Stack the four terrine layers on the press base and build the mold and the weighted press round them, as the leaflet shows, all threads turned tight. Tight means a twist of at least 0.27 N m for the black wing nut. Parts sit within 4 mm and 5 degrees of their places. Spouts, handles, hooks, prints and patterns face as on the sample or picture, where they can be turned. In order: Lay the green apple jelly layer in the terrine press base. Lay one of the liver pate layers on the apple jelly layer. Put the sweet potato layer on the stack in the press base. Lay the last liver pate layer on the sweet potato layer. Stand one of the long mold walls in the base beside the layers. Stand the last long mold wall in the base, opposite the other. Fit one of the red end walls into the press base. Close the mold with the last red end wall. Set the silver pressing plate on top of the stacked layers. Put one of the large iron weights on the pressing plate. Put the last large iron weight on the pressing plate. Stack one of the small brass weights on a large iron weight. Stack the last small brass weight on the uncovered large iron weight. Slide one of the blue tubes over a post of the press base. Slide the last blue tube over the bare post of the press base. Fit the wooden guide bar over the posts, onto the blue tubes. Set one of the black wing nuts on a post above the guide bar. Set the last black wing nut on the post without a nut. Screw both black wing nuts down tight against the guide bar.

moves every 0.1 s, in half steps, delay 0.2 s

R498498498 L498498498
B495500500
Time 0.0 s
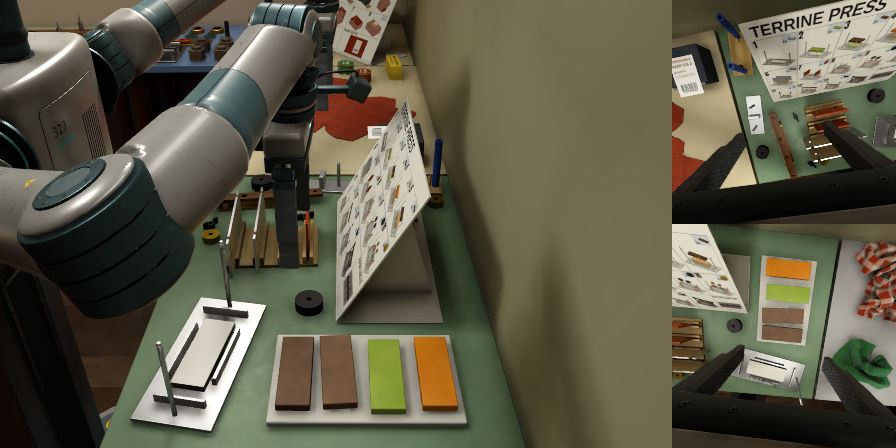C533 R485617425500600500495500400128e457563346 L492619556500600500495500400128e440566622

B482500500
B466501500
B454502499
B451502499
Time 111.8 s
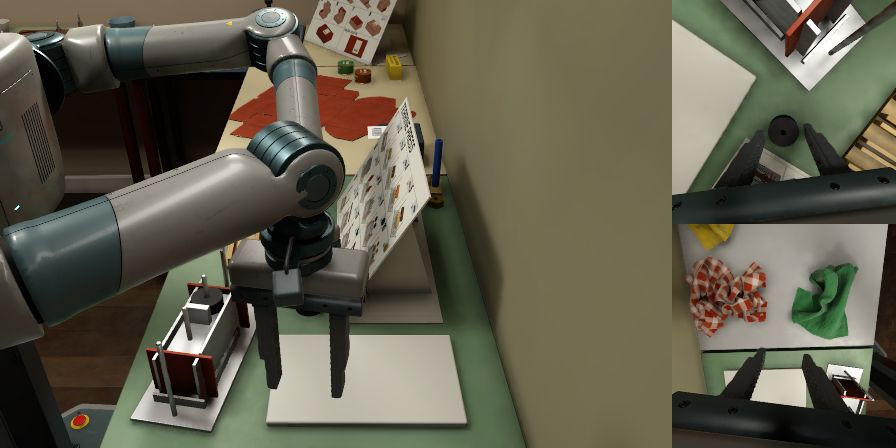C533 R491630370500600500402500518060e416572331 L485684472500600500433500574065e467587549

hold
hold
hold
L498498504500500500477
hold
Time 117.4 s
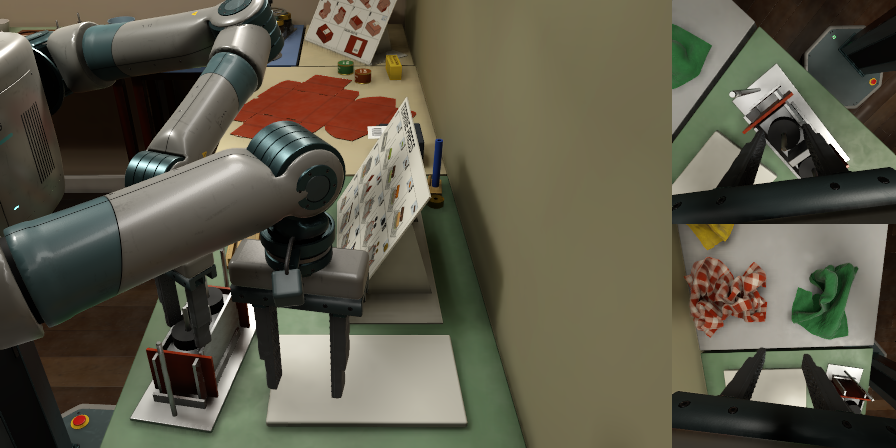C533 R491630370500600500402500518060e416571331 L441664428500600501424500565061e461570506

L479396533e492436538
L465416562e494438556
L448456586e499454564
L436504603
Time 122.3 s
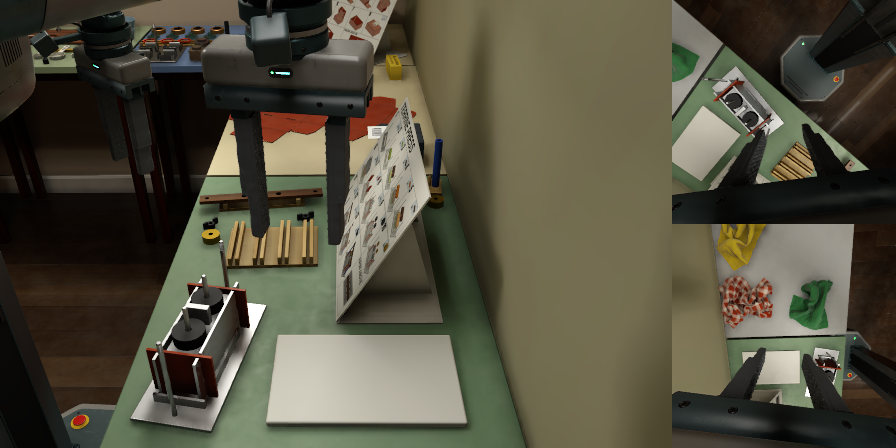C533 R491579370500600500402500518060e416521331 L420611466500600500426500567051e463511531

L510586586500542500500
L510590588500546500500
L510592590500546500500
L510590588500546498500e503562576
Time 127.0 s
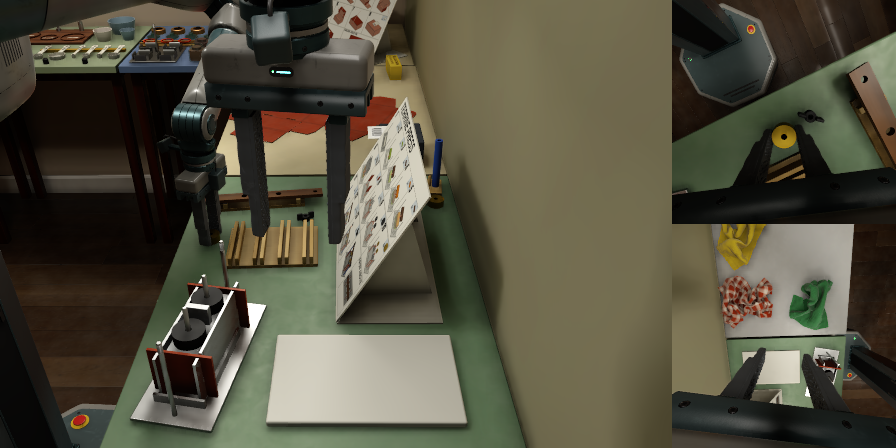C533 R491579370500600500402500518060e416521331 L429687527500600500530500595037e439578600

L491438432500478500500
L490444398500466500500
L489448380500460500500
L489452372500458500500
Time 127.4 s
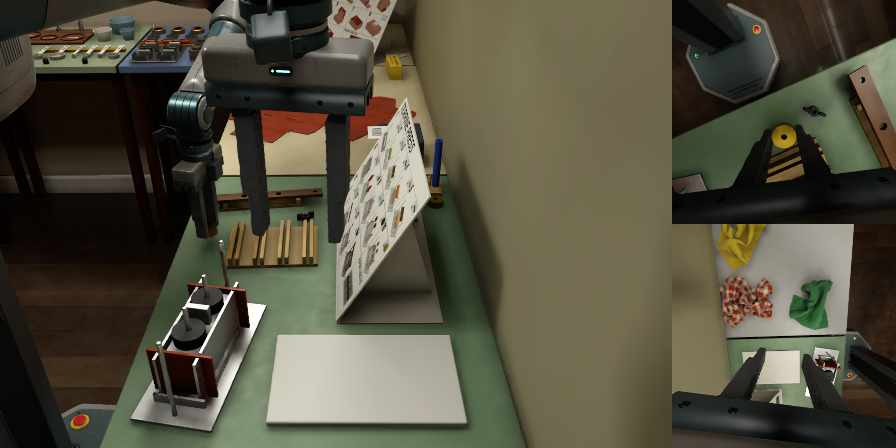C533 R491579370500600500402500518060e416521331 L429677518500600500520500598037e444577595

L487452368500456500500
L489452370500456500500
L493452370498456498500
L501452372498456498500
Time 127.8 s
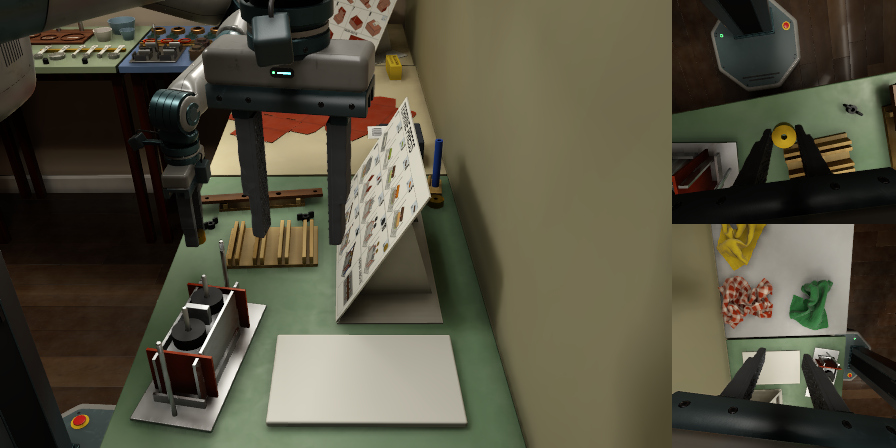C533 R492579370500600500402500518060e416521331 L427669495500600501494499600037e453584574

L507452372498456498500
L513452373500456500500
L519452373500456500500
L527452375500456500500
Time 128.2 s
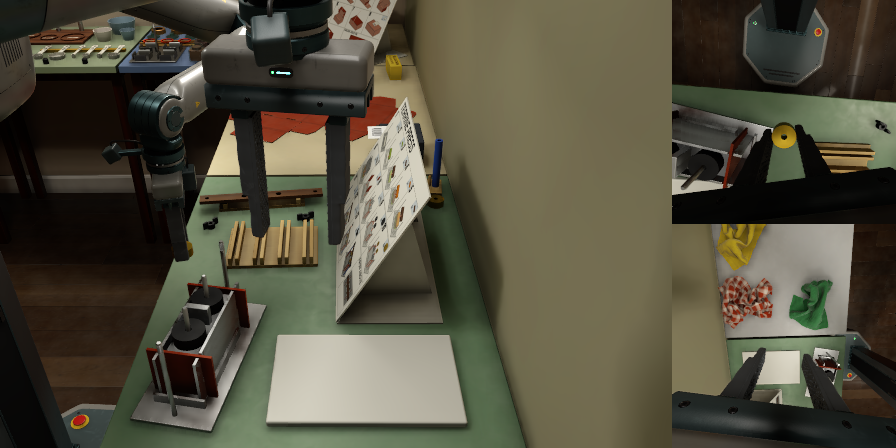C533 R491579370500600500402500518060e416521331 L428661473500600500468500595037e458587552

L533452377498456498500
L537450376498456498500
L537452378498456498500
L537452378498458498500
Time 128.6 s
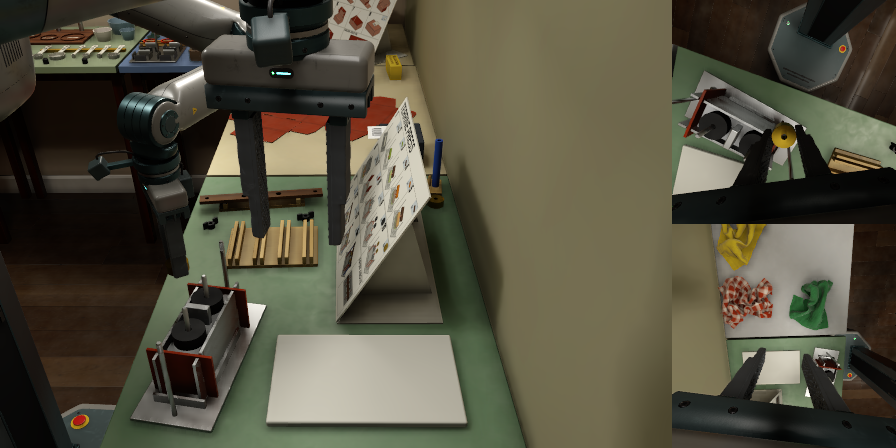C533 R491579370500600500402500518060e416521331 L434653451500600501444499583037e459585531

L535456386498460498500
L526476413498470498500
L516496447498480498500
L507508478
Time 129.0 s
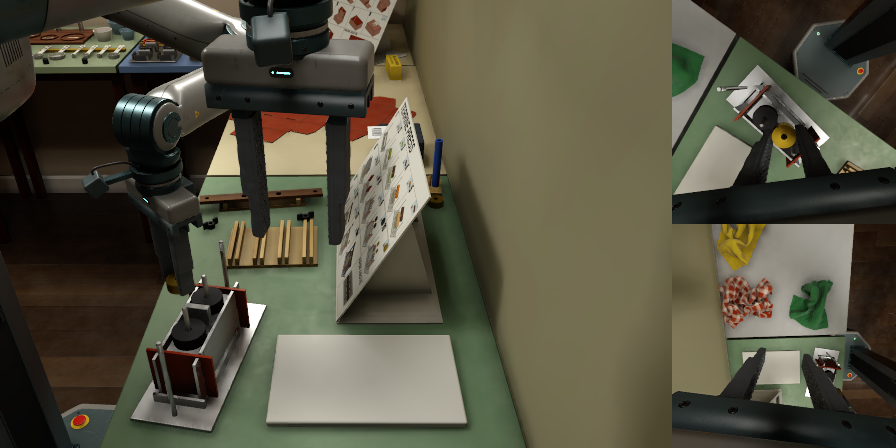C533 R491579370500600500402500518060e416521331 L440647433500600501428499569037e458582514

hold
L500500502500500500500
hold
hold
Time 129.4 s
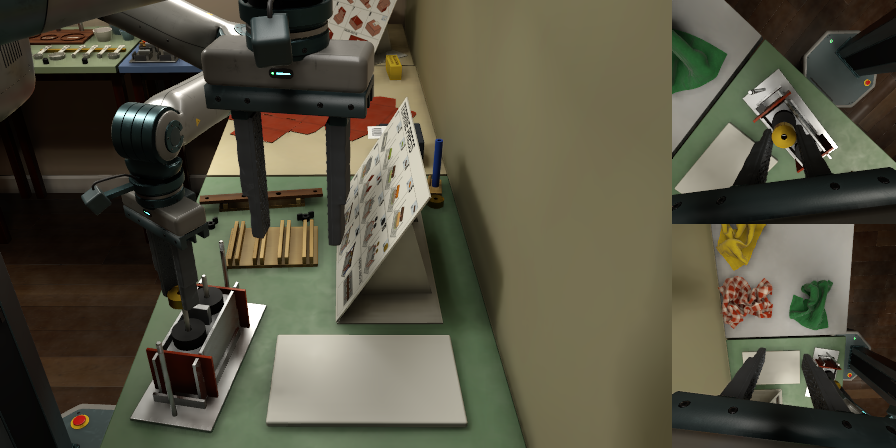C533 R491579370500600500402500518060e416521331 L441647428501600500423500564037e457583511

L498502502
L498508502
L498518504
L498524504
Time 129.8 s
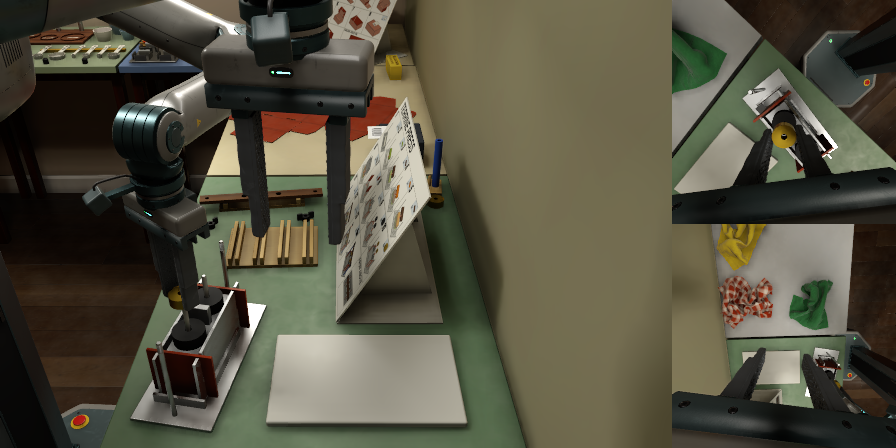C533 R491579370500600500402500518060e416521331 L441648428500600501424500565037e457583511

L498520504
hold
hold
hold
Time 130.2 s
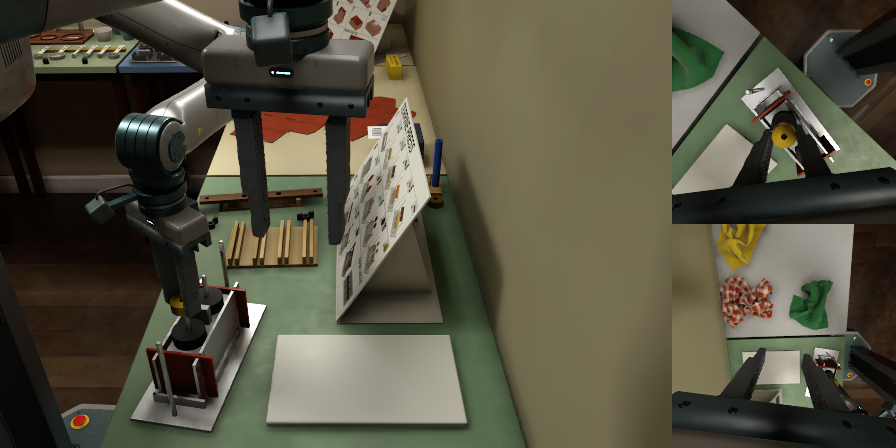C533 R491579370500600500402500518060e416521331 L441652428500600501424500565037e456585511

hold
hold
hold
L496498504
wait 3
L498514502
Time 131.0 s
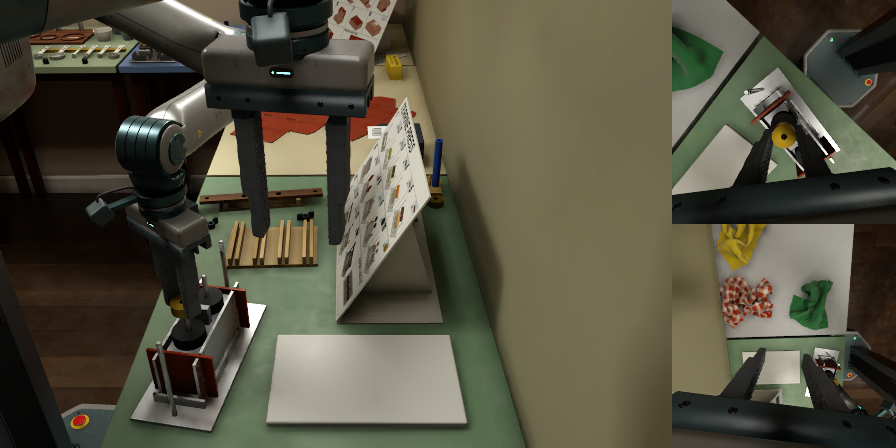C533 R491579370500600500402500518060e416521331 L441652428500600501424500565037e456586512

L498532502
L498546502
L498546504
L498534504
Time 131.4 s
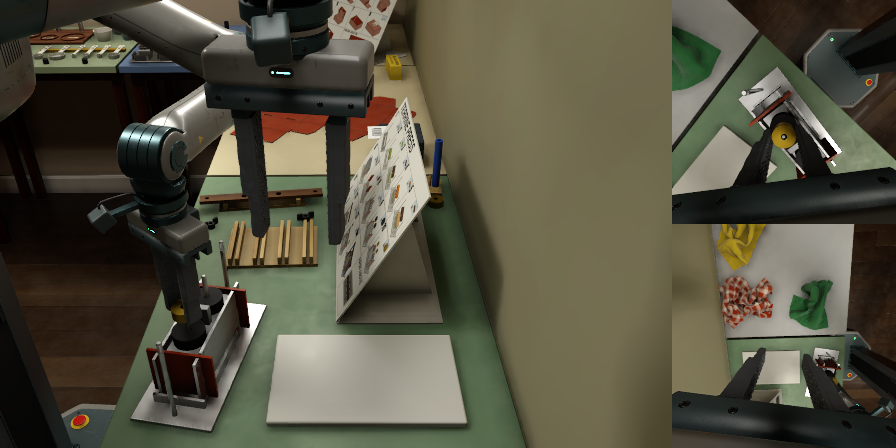C533 R491579370500600500402500518060e416521331 L441657428500600501424500565037e455588512

L498520502
L498506502
L498502502500500500510
hold
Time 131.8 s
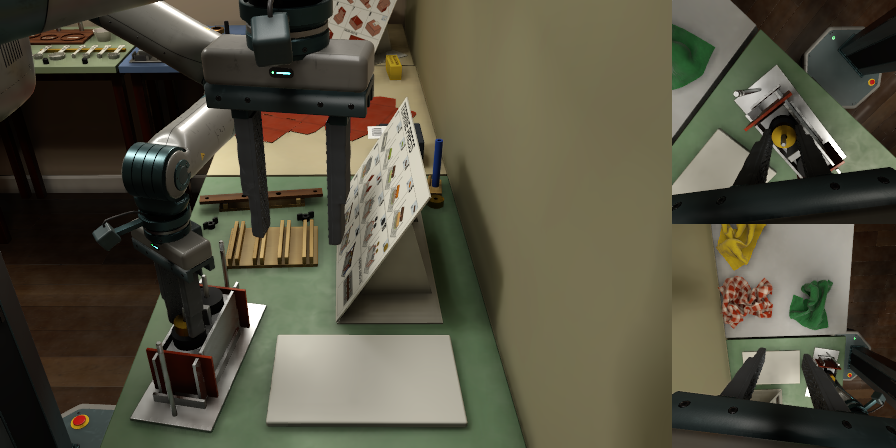C533 R491579370500600500402500518060e416521331 L441662429500600501424500565037e454590512

hold
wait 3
L498478502
L500458508
L509434528
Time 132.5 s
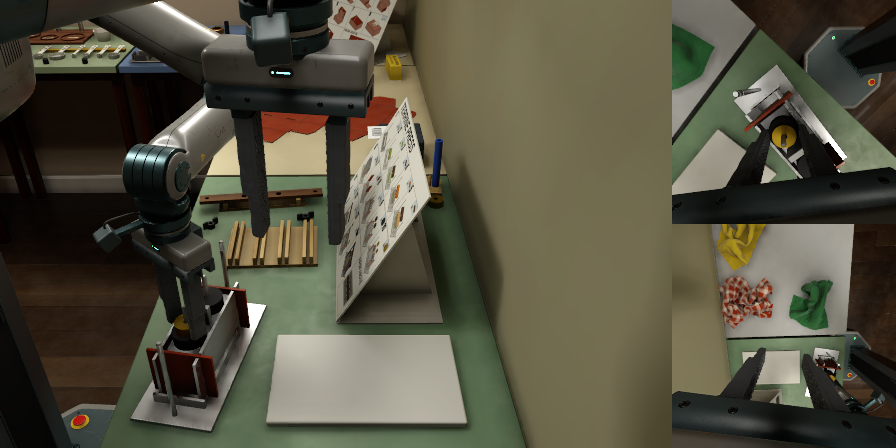C533 R491579370500600500402500518060e416521331 L441662429500600501424500565047e454590512

L518424551
L529428579
L538438599
L543448610
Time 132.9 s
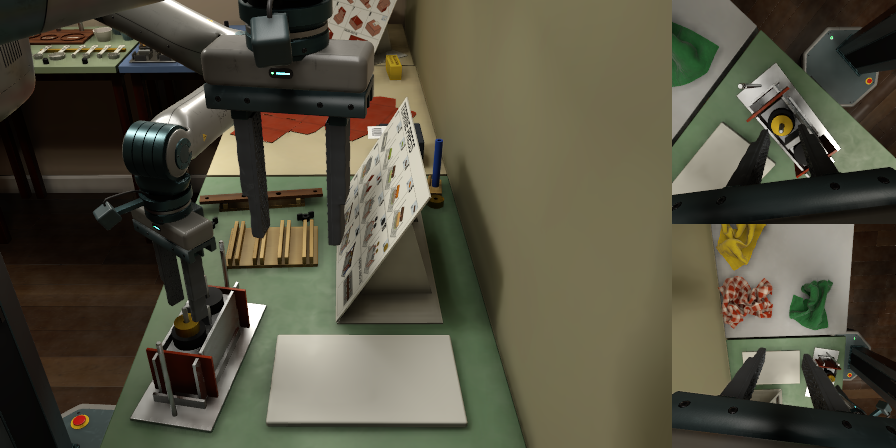C533 R491579370500600500402500518060e416521331 L444650435501600500424500565047e458584519

L545452612
L543454610
L540454602
L532462587
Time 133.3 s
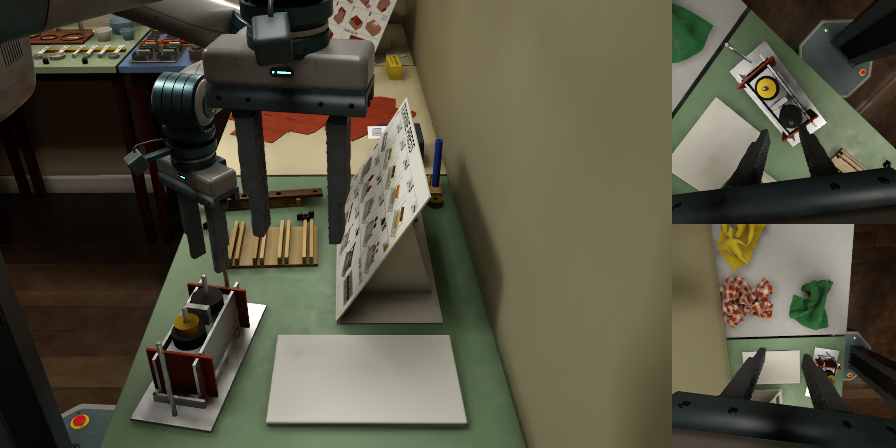C533 R492579370500600500402500518060e416521331 L452641454500600500424500565047e462579538

L523472565
L514484537
L505492518
L500496506500500500500
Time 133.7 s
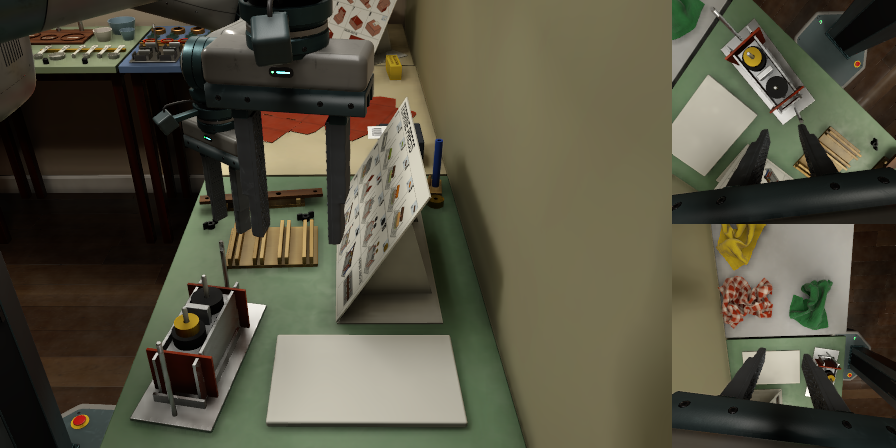C533 R491579370500600500402500518060e416521331 L457636466500600500424500565047e462575550

L498498502
hold
B501500500
B506501500
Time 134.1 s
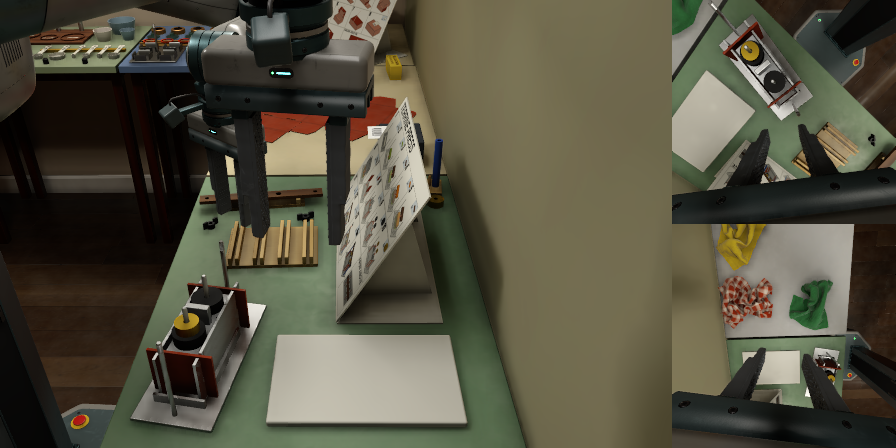C533 R491579370500600500402500518060e416521331 L457636466500600500424500565047e462574551

B516501500
B527502500
B537503500
B543504499
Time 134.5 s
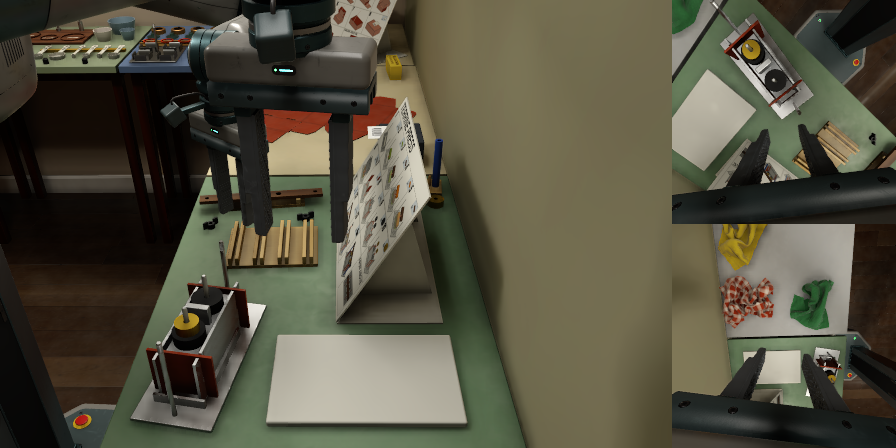C533 R494578370501600500402501518060e422521331 L460635467501600500424501565047e468574551

B544504499
B542504500
B536503500
B528502499
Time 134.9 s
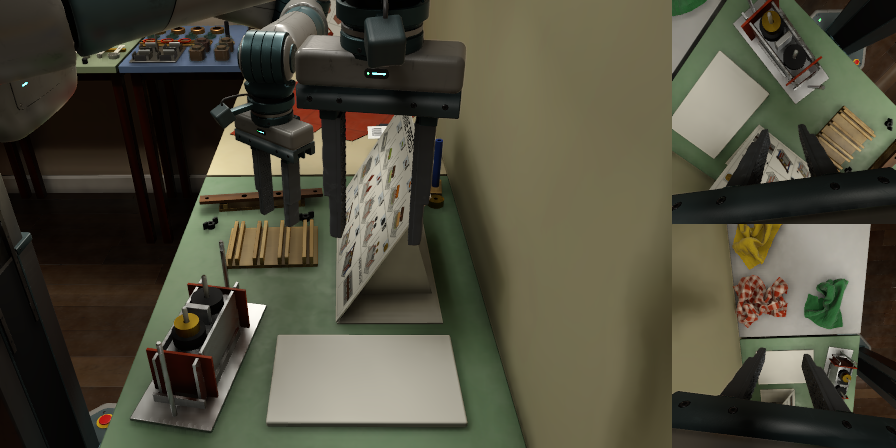C533 R517580371500600500402500518060e440521332 L482636467500600500424500564047e486574552

B517502500
hold
hold
hold
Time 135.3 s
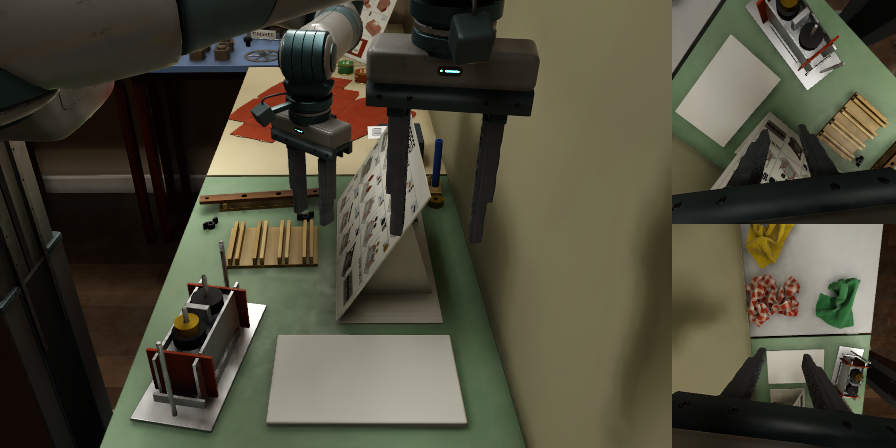C533 R524579371500600500402500518060e447521332 L490636467500600500424500565047e495574552

hold
hold
hold
hold
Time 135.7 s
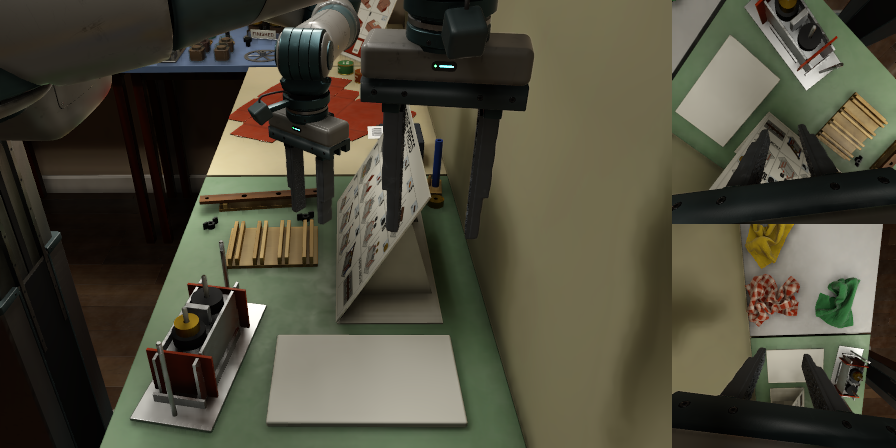C533 R522579371501600500402500518060e447521332 L489635468501600500424500565047e494574552

hold
hold
hold
hold
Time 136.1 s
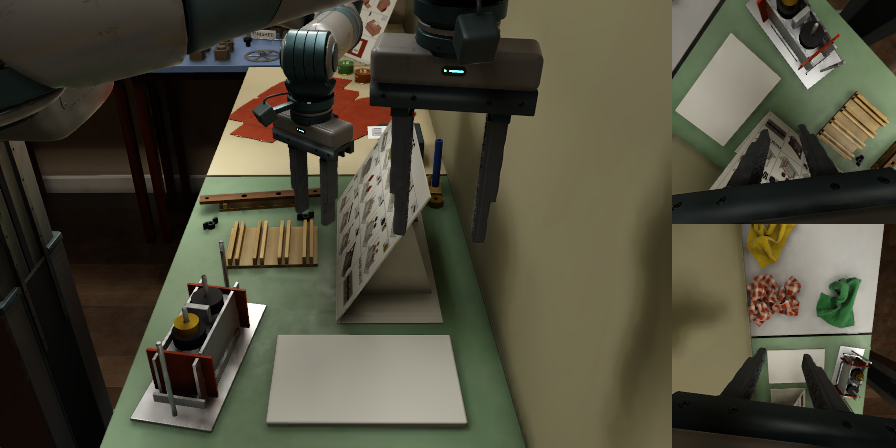C533 R524579371500600500402500518060e448521332 L490636468500600500424500565047e495574552

hold
L507494522500500500513
L516486543
L529476577
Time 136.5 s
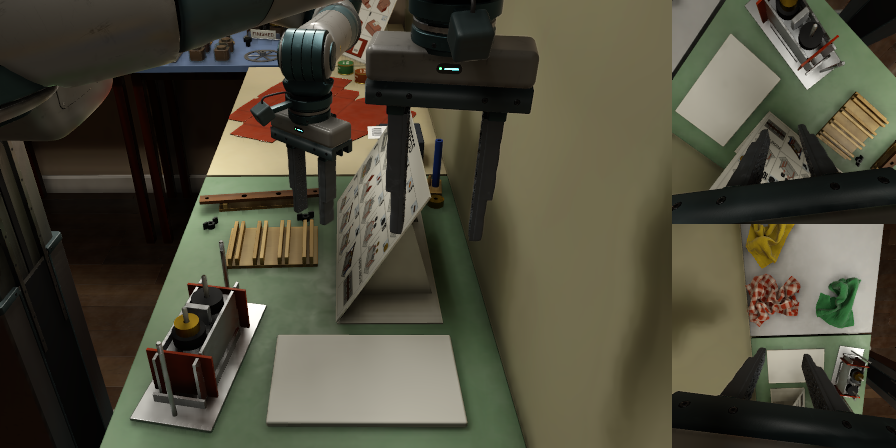C533 R523579371500600500402500518060e448521332 L489636468500600500424500565050e494574552

L538468598
L545464616
L547462620
L547464622
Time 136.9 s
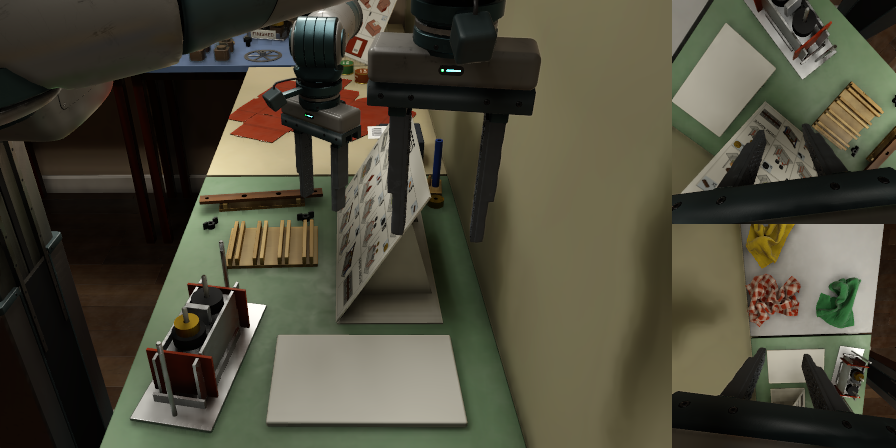C533 R524579371500600500402500518060e448521332 L495632480500600500424500565060e492570568

L547462620
L547462620
L549462620
L549464622
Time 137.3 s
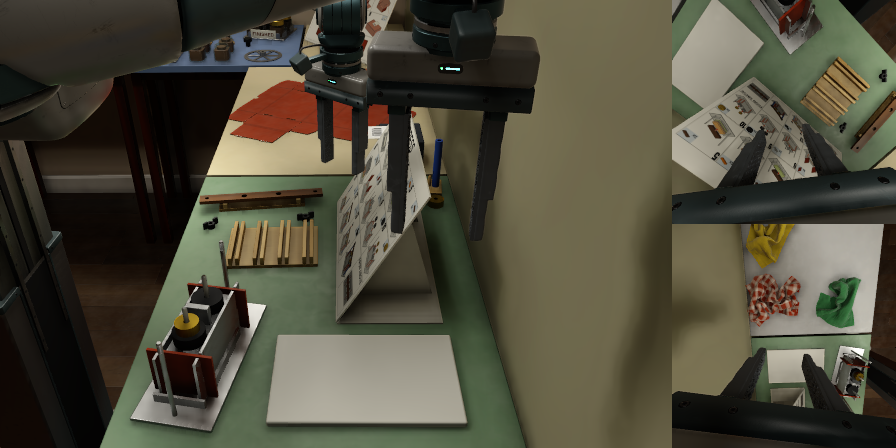C533 R524579371500600500402500518060e448521332 L504625503500600500424500565060e486564586

L549464622500500500500
L547462620
L545464616
L536470597
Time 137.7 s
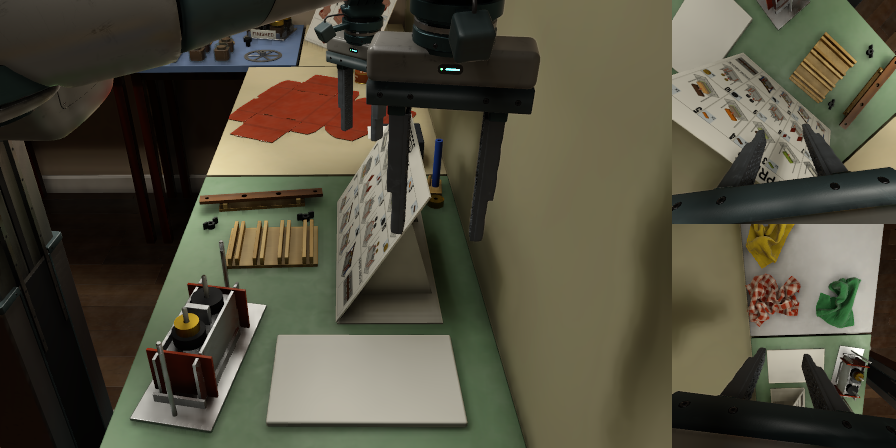C533 R524579371500600500402500518060e448521332 L513619524500600500424500565060e477559601

L527478573
L514486541
hold
hold
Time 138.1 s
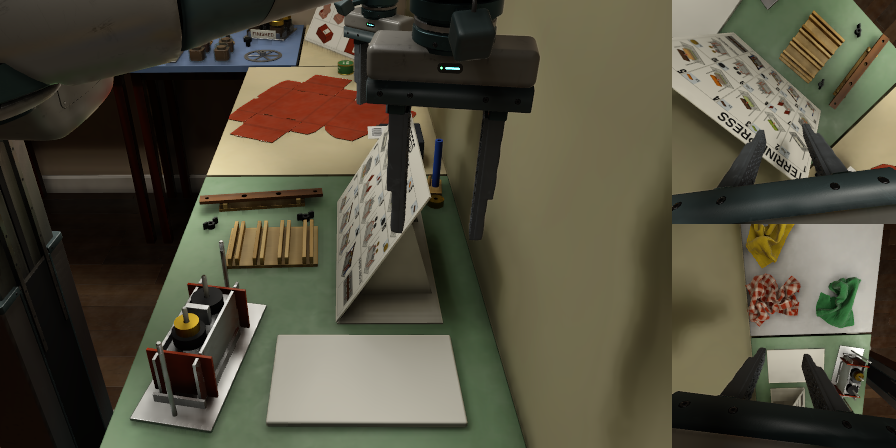C533 R523579371500600500402500518060e448521332 L519615538500600500424500565060e472556609

hold
hold
hold
hold
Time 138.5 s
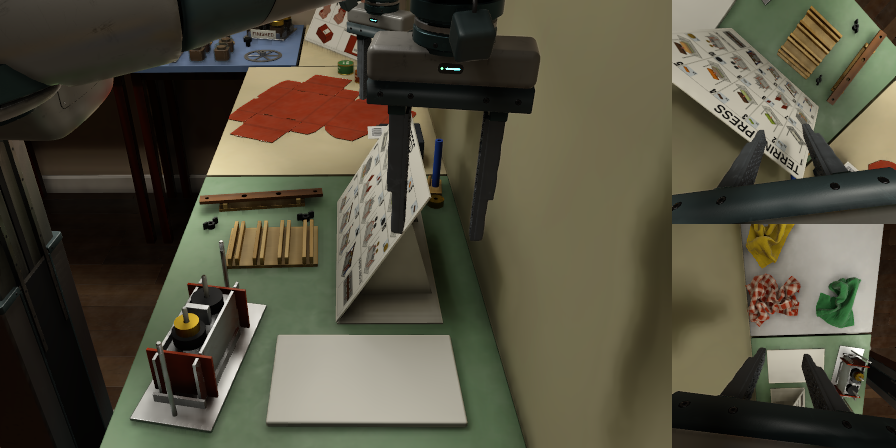C533 R524579371500600500402500518060e448521332 L519614538500600500424500565060e471556609

L498500500
L498500498
hold
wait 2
L498482500500492500489e506488496
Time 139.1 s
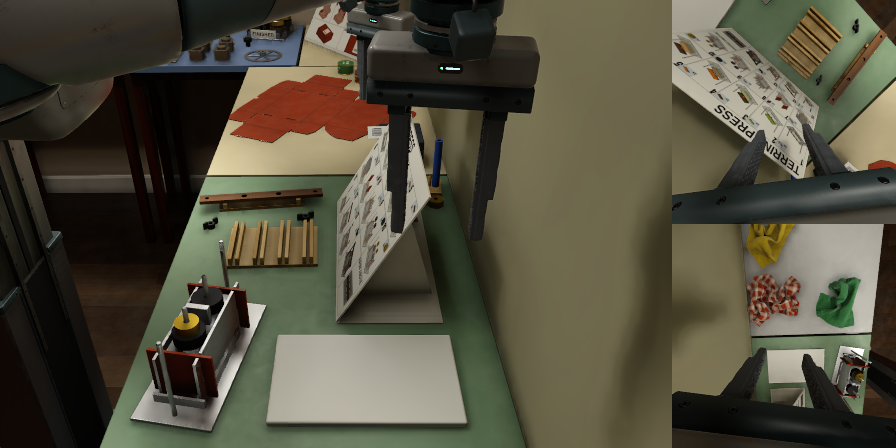C533 R524579371500600500402500518060e448521332 L519615538500600500424500565060e472556609

L498462500500484500500e504478500
L498436502498470500500
L500420504498462500500
L502414508498456500500
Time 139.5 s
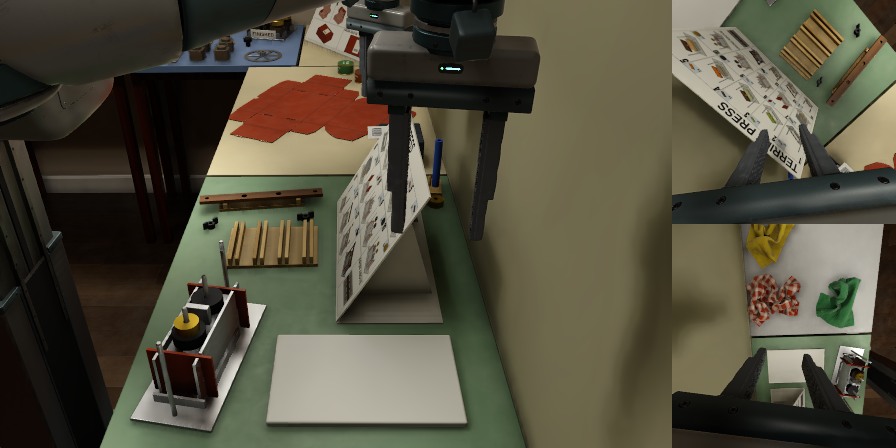C533 R524579371500600500402500518060e448521332 L519608538500600499417500556049e472553609

L509418514498454500500
L515436521500452500500
L523450529498452500500
L528470535500452500500
